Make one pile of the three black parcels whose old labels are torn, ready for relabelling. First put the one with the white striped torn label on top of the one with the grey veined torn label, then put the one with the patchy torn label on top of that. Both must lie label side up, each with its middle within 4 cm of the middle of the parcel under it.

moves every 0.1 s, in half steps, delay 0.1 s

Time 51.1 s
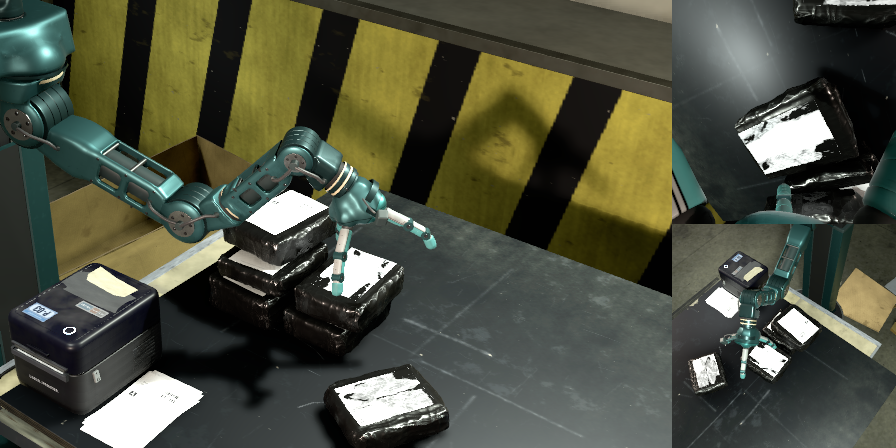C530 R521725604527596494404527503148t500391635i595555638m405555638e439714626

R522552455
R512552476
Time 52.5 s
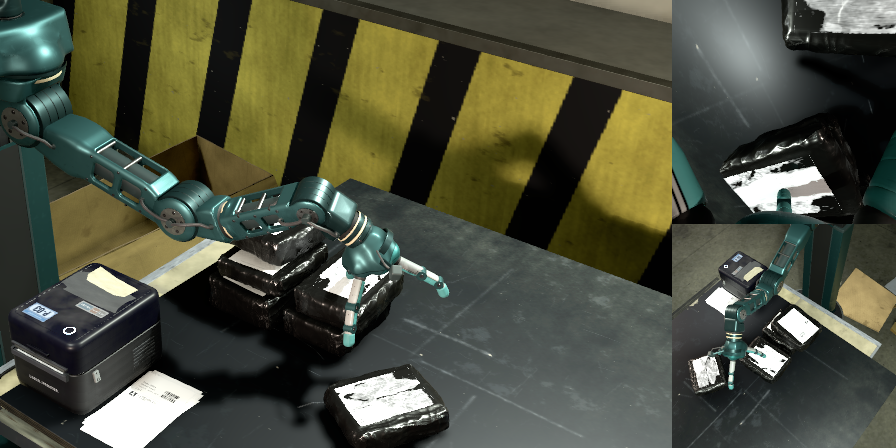C530 R526740592525597500403525505148t500391635i595555638m401557634e438708619

R510508457m509495506
R506490473m510494506
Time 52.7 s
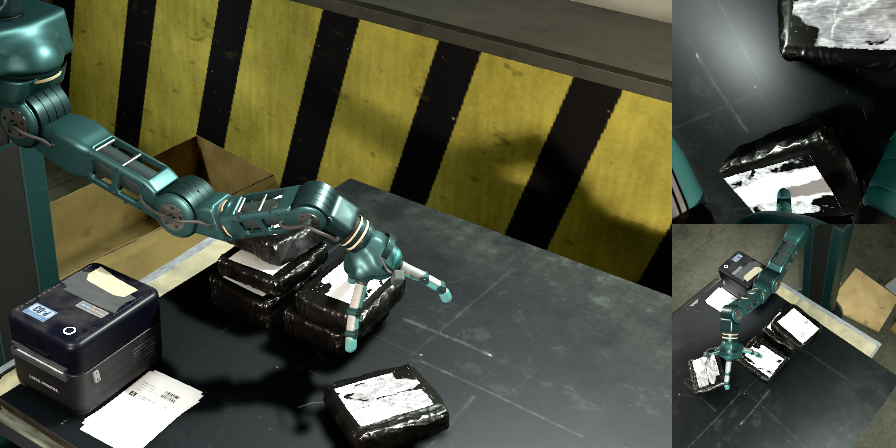C530 R526739587525597499403525505148t500391635i595555638m404555636e439704617

R501476496486498498500
R493466516490498499500
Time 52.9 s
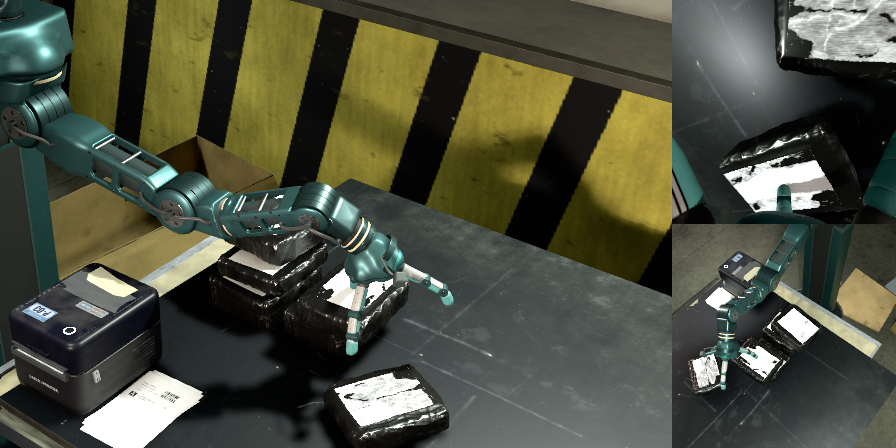C530 R526737585525597497403525504148t500391635i595555638m409553639e439705617

R475478548497498503500m499501499
R457496569503498508500m494503497
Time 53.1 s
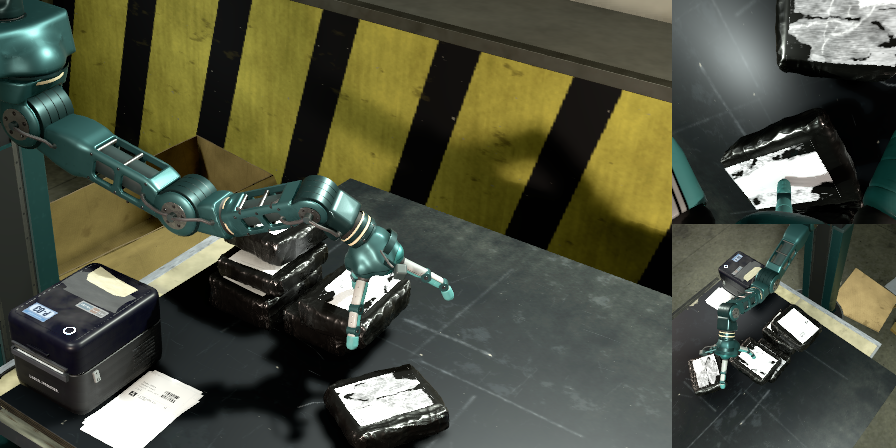C530 R524734589525597495403525503148t500392635i595555638m412551641e438708619

R450510580506498511500
R452512575507500510500m495503497
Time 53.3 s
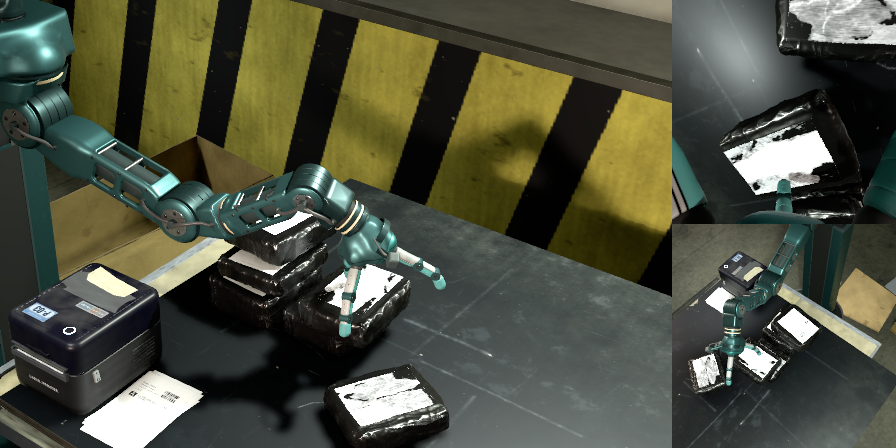C530 R520734595522597497403522503148t500392635i595555638m408553639e437715623

R462514558
R472512539502502504500
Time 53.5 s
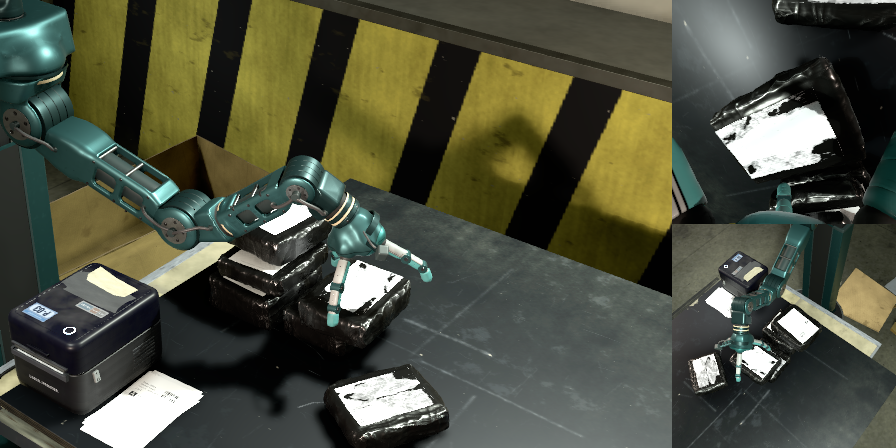C530 R516736603520598499402520503148t500392635i595555638m406554638e436720626

R485506519
hold
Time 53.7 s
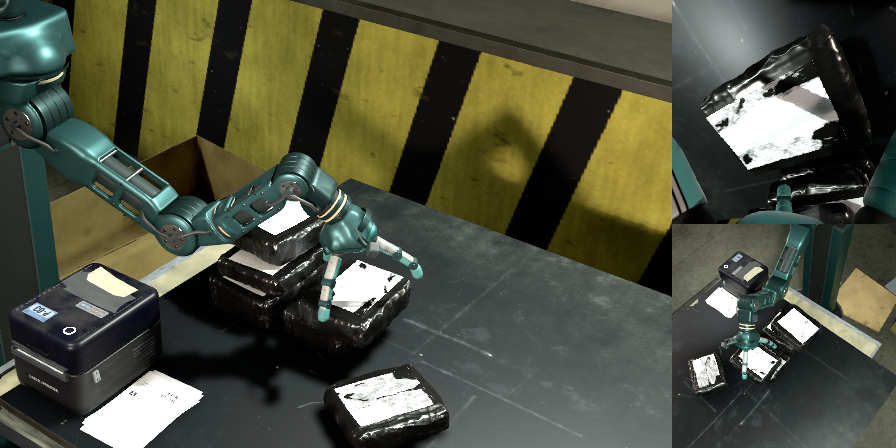C530 R513737606519598499402519504148t500392635i595555638m405555637e435723628

hold
hold
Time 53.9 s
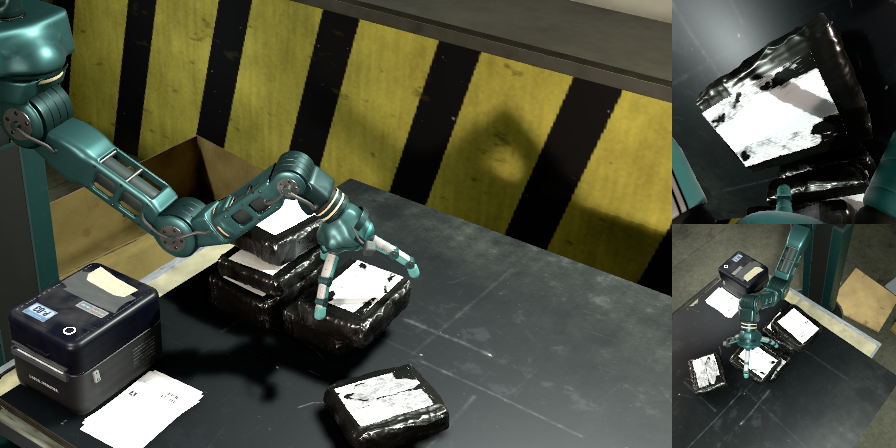C530 R513737606519598499402519504148t500392635i595555638m405555637e435722628

R503516497t500501501i499500500m501500501
R504532493500502500500t500506504i493496505m507496506
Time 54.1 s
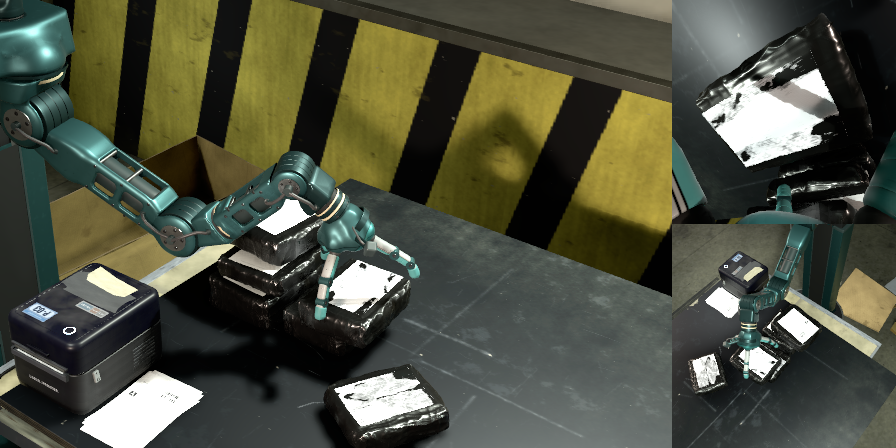C530 R513737606519598499402519504148t500392635i595555638m405555637e435723628

R503544494t500503503i498499501m502499502
R503544497t500504502i496498503m505497503
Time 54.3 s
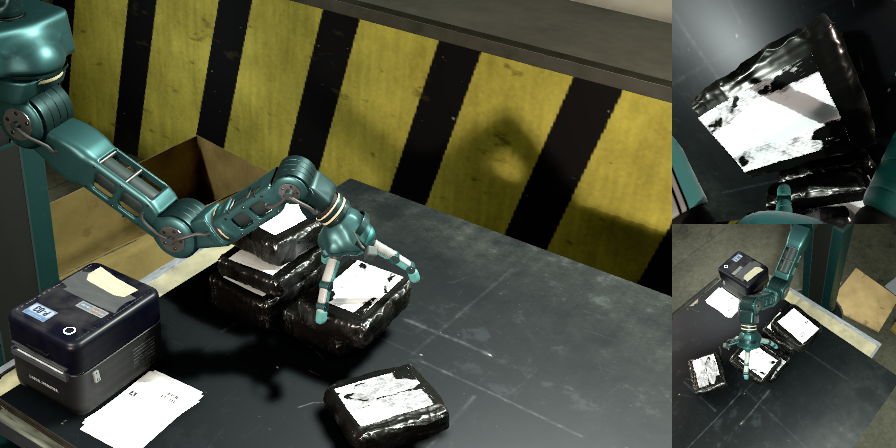C530 R513741606518598499402518505148t500395637i591553640m408553640e434724628

R500544500t500510505i486492508m514492508
R500536500t500499499i501501499m498501498
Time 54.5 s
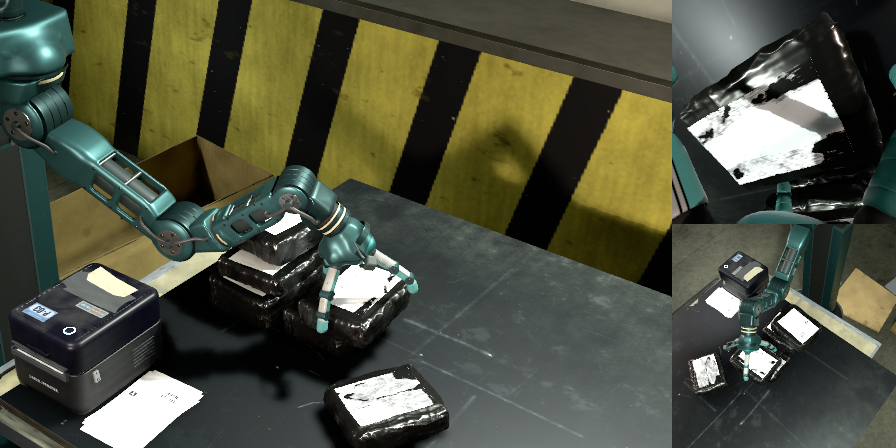C530 R514746605518598499402518505148t500397639i590552641m411552641e433727628

R500522500t500503502i494497503m504498503
Rt500495498i507504495m493504495
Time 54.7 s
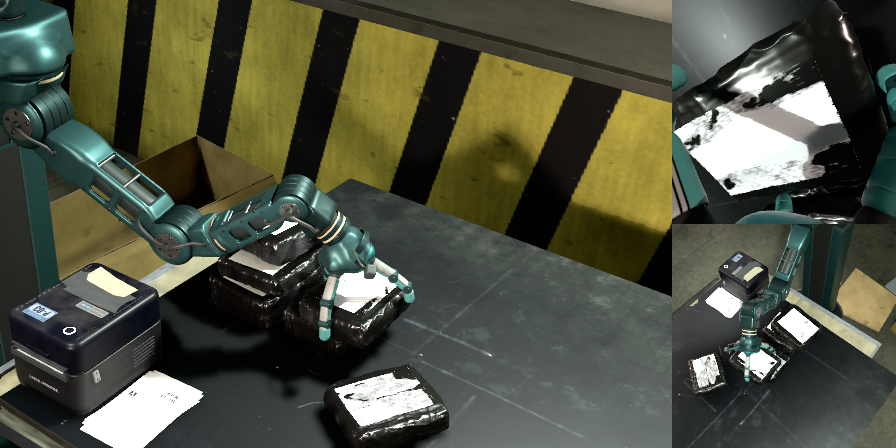C530 R514749606518598499402518505148t500399640i586550643m413550643e432728629

Rm497502497
Rm496502496
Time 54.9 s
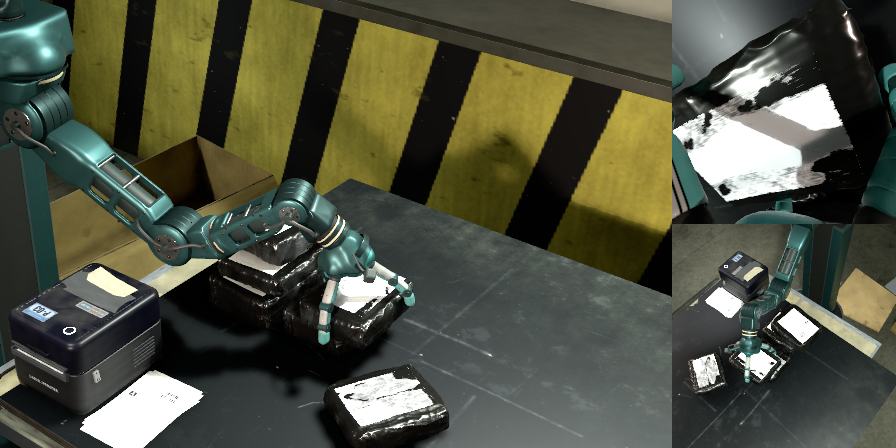C530 R514750605518598499402518505148t500398640i587550642m411551642e432728629

R500500500t500502502i498499501m500500499
Rt500505505m504498503
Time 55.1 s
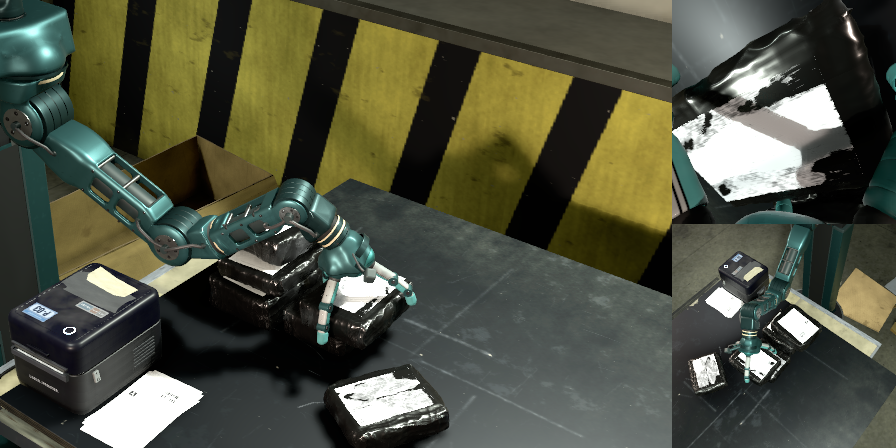C530 R514750605518598499402519505148t500396639i590552640m409552640e432728629

Rt500505504m505497503
Rt500505504i496498503m504498503
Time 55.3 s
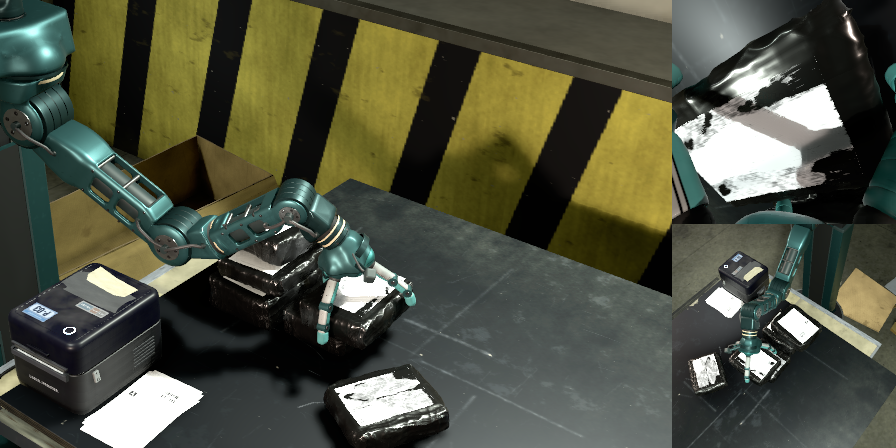C530 R514750605519598499402519505148t500400642i587551642m412551641e432728629

Rt500505503i495497504m505497504
Rt500504503i495497504
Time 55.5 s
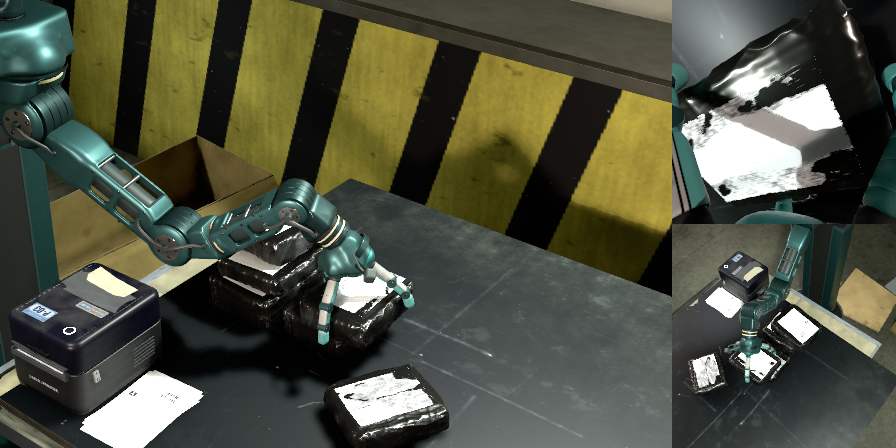C530 R514750605519598499402519505148t500402644i586549643m414550643e432728629

Rt500504502i495497503m499500499
Rt500498499i496498503
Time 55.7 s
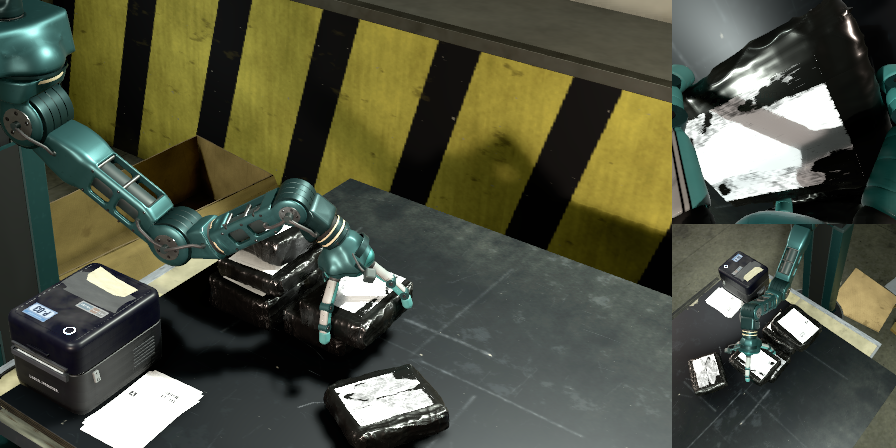C530 R514749606519598499402519505148t500404646i583548646m415549644e432728629

Ri496498503
Rt500500499i501500500m501500501
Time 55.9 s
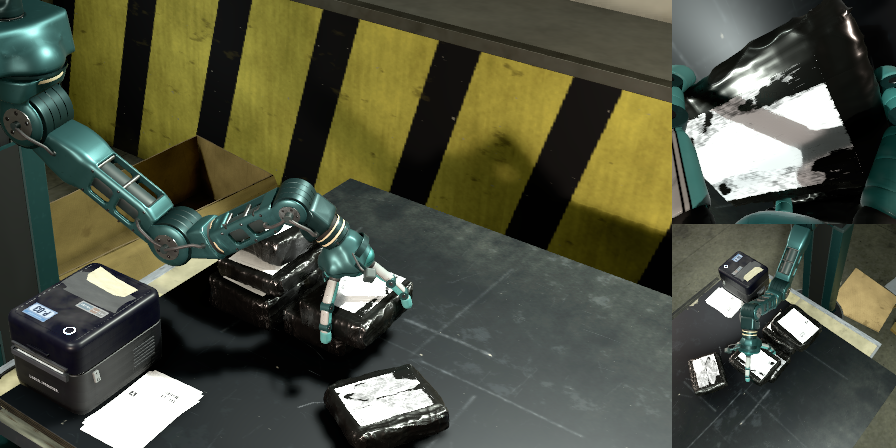C530 R514750605519598499402519505148t500403645i581547647m414550642e432728629

Rt500510504i489494505m512493507
Rt500520508i476486508m524486511
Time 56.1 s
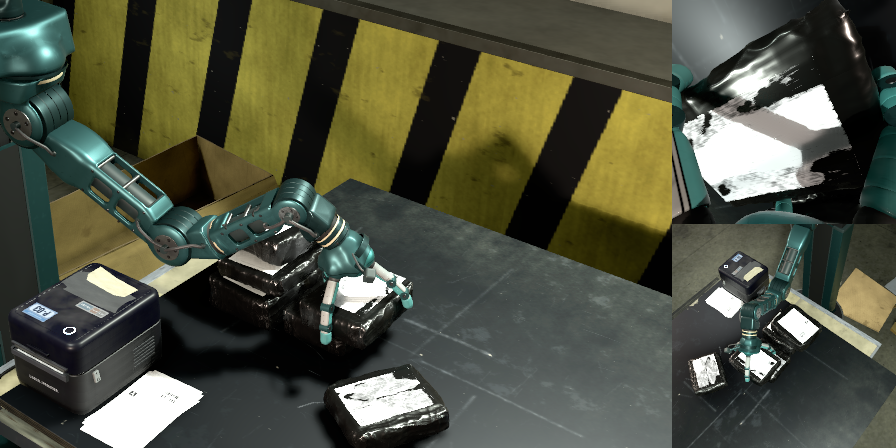C530 R513749605519598499402519505148t500405646i580546648m415549644e432728629

Rt500525508i467481508m533481511
Rt500524508i471483507
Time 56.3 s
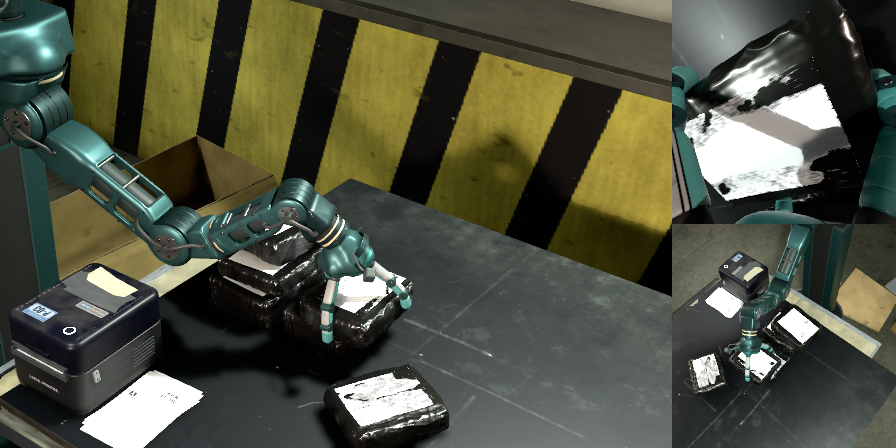C530 R513749605519598499402519505148t500407647i574543650m419547645e432728629

Rt500524507i474485506
Ri475485506m529483509
Rt500524507i475485506m529482509
Ri475485506m528482509
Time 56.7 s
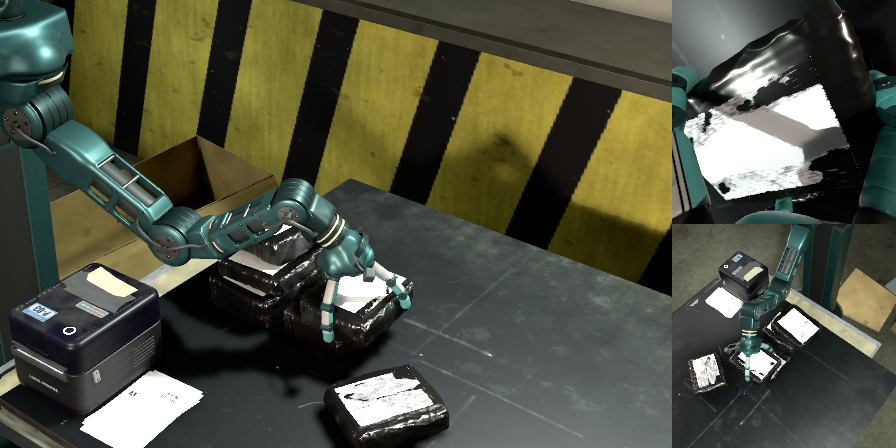C530 R514749605519598499402519505148t500408647i573542650m419547645e432728628

Ri475485506m528482509
Ri476485506m528482509
Ri476485506m528481509
Ri476485506m528481509
Ri476484506m527481509
Ri476484506m527481509
Ri476484506m527480509
Rt499524507i476484506m527480509
Rt499525507i476484506m527480509
Rt499525507i476484506m527479509
Rt499525507i476484506m526479509
R501496501t499524507i476483506m526479509
R501490501t499524507i477483506m526479509
R500478500t499525507i477483506m526478509
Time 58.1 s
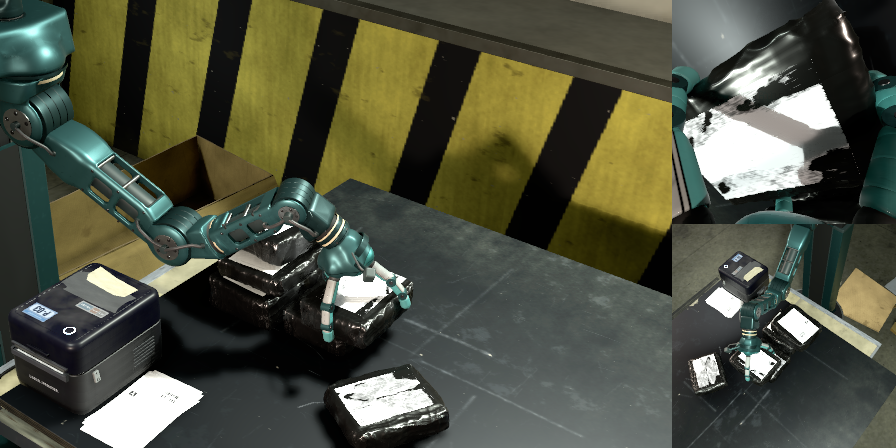C530 R514749606519598499402519505148t500408647i573542650m419547645e432728628

R500468500t499525507i477483506m526478509
R499460499t499525507i477483506m526478509
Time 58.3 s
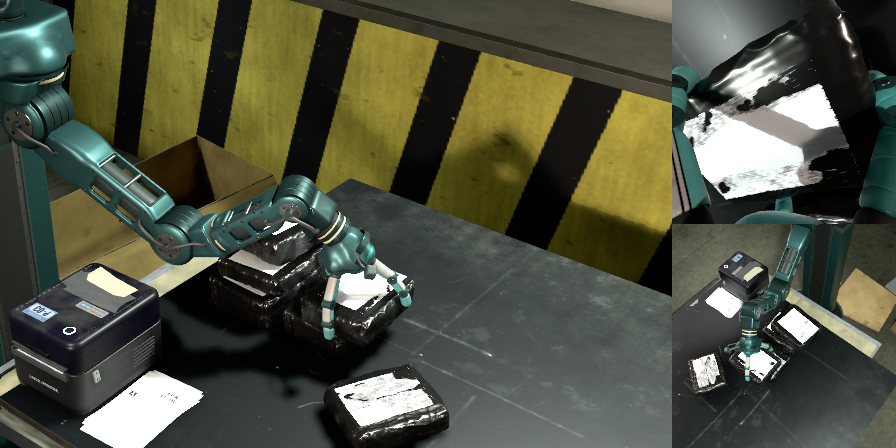C530 R514746605518598499402518505148t500408647i573542650m419547645e433726628

R499460501t499525507i477483506m526478509
R500472500t499525507i477483506m526477509
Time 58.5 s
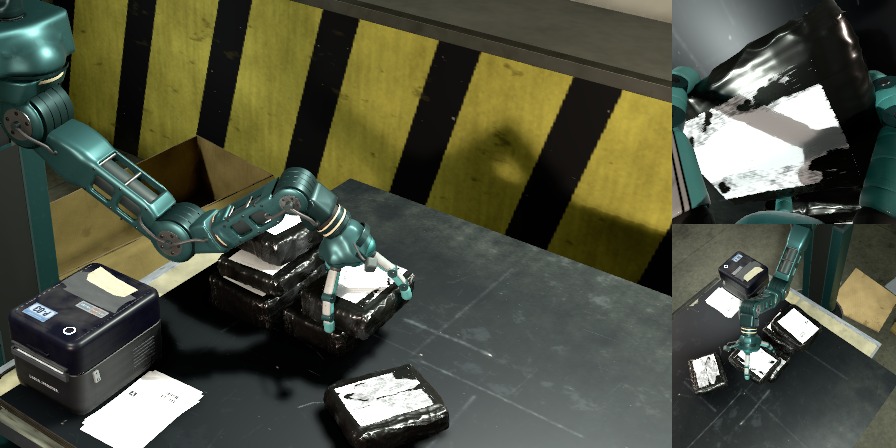C530 R514742605518598499402519505148t500408647i573542650m419547645e434724628

Rt499525507i478483506m526477509
R500498500501500501500t499525507i478483506m526477509
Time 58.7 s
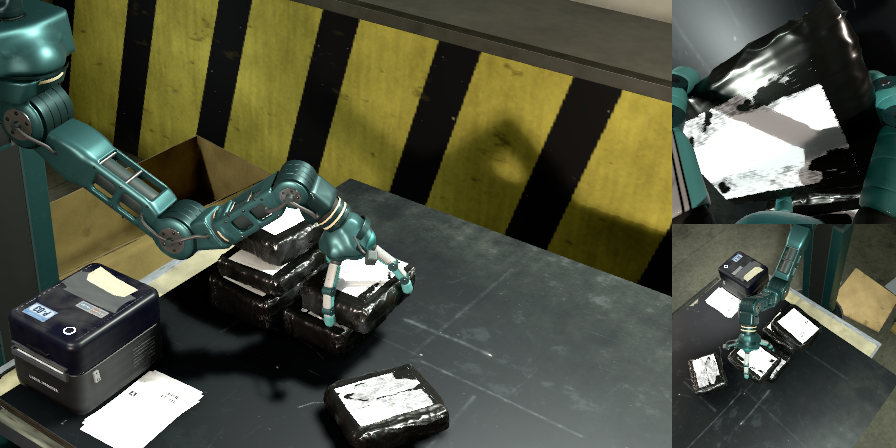C530 R514741605518598499402518505148t500408647i573542650m419547645e434724628

Rt499525507i478483506m526477509
R497496500t499526507i478483506m526477509
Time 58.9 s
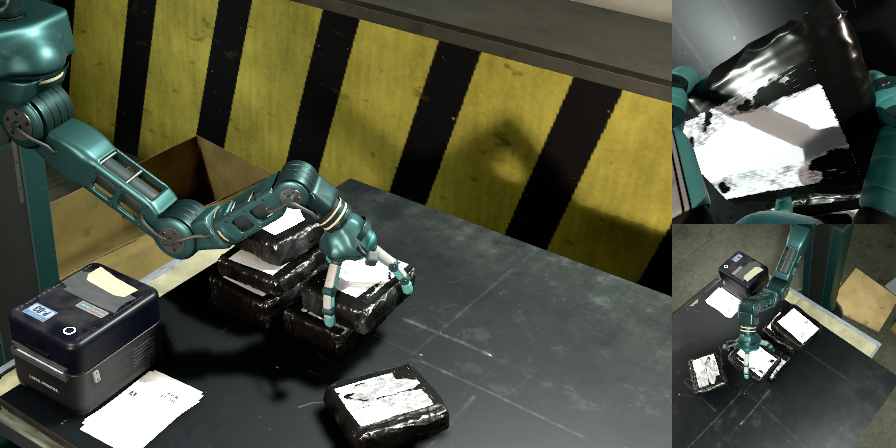C530 R514741605518598499402518505148t500408647i573542650m419547645e435723628

Rt499526507i479484506m526477509
Rt499526507i479484506m526476509
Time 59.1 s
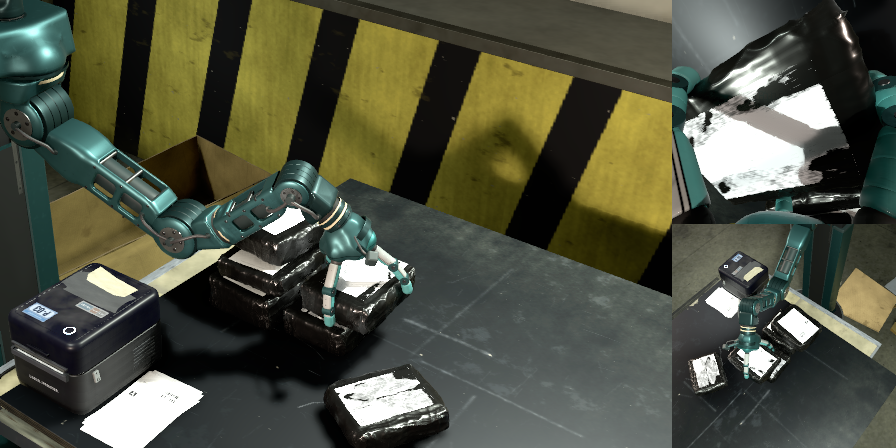C530 R514741605518598499402518505148t500408647i573542650m419547645e435723628

R500498497t499526507i479484506m526476509
R502500480499504499500t499526507i479484506m526476509
R503500459499510499500t499525507i479484506m525476509
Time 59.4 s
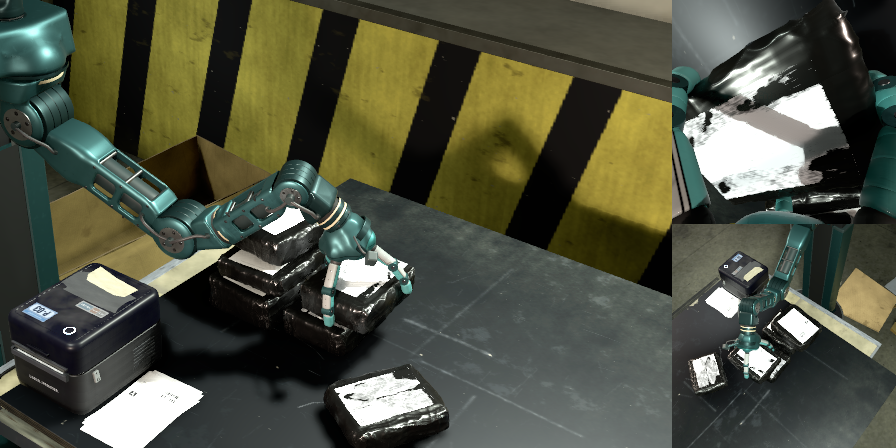C530 R514741605518598499402518505148t500408647i573542650m419547645e435723627

R503502429497516497500t498525507i480484506m525476509
R504504408497522497500t498526507i480484506m525476509
